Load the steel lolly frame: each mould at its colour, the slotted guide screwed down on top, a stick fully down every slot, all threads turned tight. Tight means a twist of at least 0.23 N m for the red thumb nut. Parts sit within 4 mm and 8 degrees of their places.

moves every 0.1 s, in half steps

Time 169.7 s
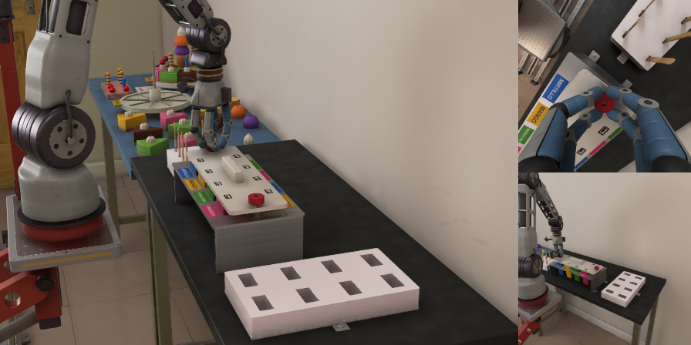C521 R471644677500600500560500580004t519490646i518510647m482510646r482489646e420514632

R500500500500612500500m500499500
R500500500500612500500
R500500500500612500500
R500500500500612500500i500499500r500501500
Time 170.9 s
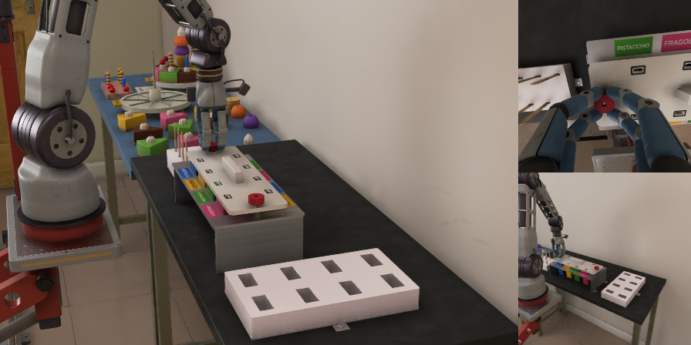C521 R471644677500600500524500403004t519490646i518510646m482510646r482489646e420514632

R500500500500612500500t500499500i500499500m500499500r500500499
R500500500500612500500t500497500i500502500m500502500r500498500
R500500500500606500500t500493500i500506500m500506500r500494500
R502498500500568500500t500491500i500509500m500509500r500492500
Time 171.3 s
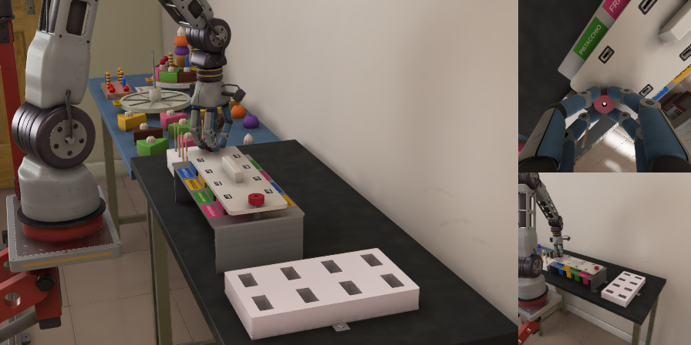C521 R471644677500600500443500418011t519486646i518513646m482513646r482486646e420514632

R502498500500522500500t500492500i500509500m500509500r500492500
R500500500500498500500i500507500m500507500r500494500
Ri500503500m500503500
Rr500499500
hold
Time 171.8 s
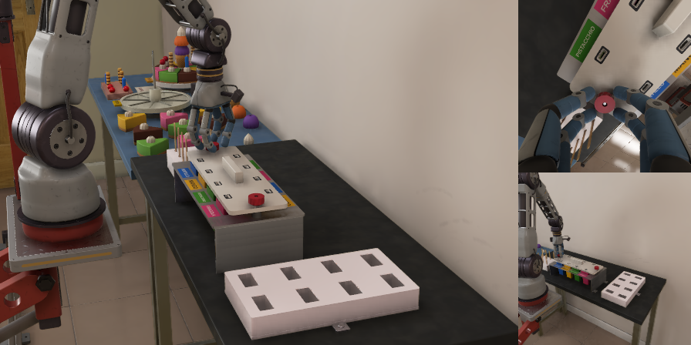C521 R471644677500600500442500419025t519479646i518520646m482520646r482479646e420514632

R500500500500494500500
R500500500500460500500
R500500500500418500500
R500500500500392500500
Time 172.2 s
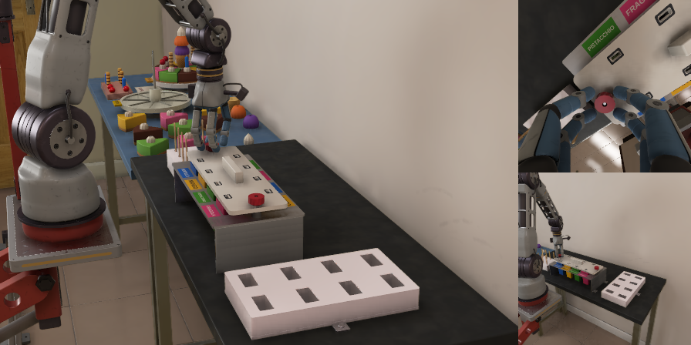C521 R471644677500600500475500403025t519479646i518520646m482520646r482479646e420514632

R500500500500388500500
R500500500500386500500
R500500500500386500500
R500500500500386500500
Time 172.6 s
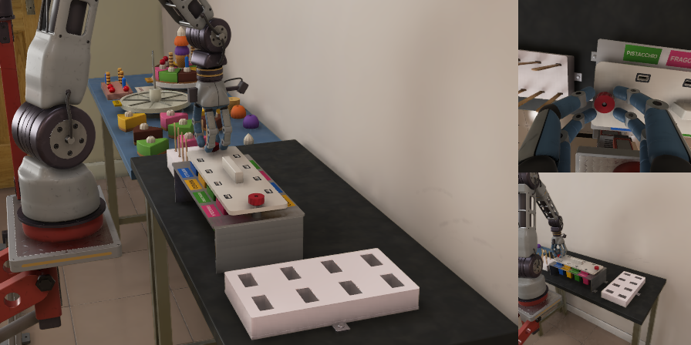C521 R471644677500600500544500410025t519479646i518520646m482520646r482479646e420514632

R500500500500388500500
R500500500500386500500
R500500500500386500500
R500500500500386500500
